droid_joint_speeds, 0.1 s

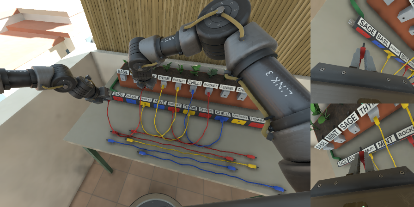R joints 108 -7 -123 78 -59 -8 32, 666 -8 198, 54 -4 -84, -50 -82 -29, 13. L joints 98 34 -123 94 -33 -11 -30, 660 210 119, 47 -26 -84, -3 -96 28, 13. Torso joints 755. Base. Camera 129 -8 649, 66 -6 -75, -10 -100 0

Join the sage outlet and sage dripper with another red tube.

[-0.51, 0.27, 0.07, -0.43, 0.59, -0.21, -1.13, 1.00, -0.29, -0.08, -0.09, -0.59, 0.45, 0.68, -0.80, 1.00, 0.002, 0.000, 0.000, 0.00]
